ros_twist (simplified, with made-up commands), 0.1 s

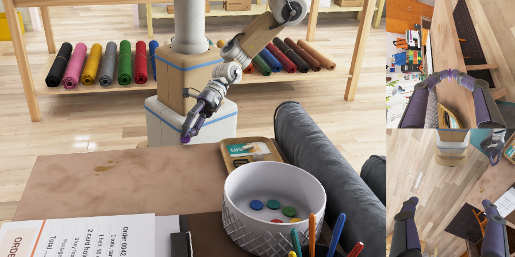R 347 2 438, 0 0 -100, 0 100 0, 126, tips 0 -74 146, 0 74 147. L 237 309 27, 85 31 -42, -33 -32 -89, 2, tips 0 8 145, 0 -10 146. Camera 727 1023 538, -51 -70 -49, -81 59 0

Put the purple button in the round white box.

right_twist: {linear: {x: 0.000, y: 0.000, z: 0.000}, angular: {x: 0.00, y: 0.00, z: 0.00}}
right_gripper: {position: 0.126}
right_thumb: {thumb_x: 0.000, thumb_y: 0.000, thumb_z: 0.000}
right_index: {index_x: 0.000, index_y: 0.000, index_z: 0.000}
left_twist: {linear: {x: 0.004, y: 0.035, z: 0.044}, angular: {x: 0.00, y: 0.00, z: 0.00}}
left_gripper: {position: 0.000}
left_thumb: {thumb_x: 0.000, thumb_y: 0.000, thumb_z: 0.000}
left_index: {index_x: 0.000, index_y: 0.012, index_z: 0.001}
